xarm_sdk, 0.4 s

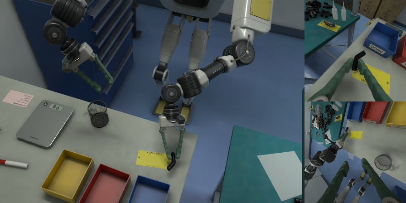R 782 -140 274, -2 59 -80, 45 -71 -54, 42. L 862 176 51, 66 30 -68, 45 -89 4, 15. Camera 1388 244 1042, -60 -19 -78, -33 94 2
right.set_servo_cartesian([782.5, -139.8, 274.0, -146.2, -14.7, 22.6])
right.set_gripper_position(286)
left.set_servo_cartesian([861.8, 176.4, 50.5, 176.5, -46.7, 29.2])
left.set_gripper_position(106)

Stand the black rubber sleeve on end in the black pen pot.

right.set_servo_cartesian([781.0, -143.4, 278.2, -146.9, -13.9, 23.9])
left.set_servo_cartesian([838.4, 110.9, 106.7, 157.3, -56.9, 28.3])
left.set_gripper_position(90)
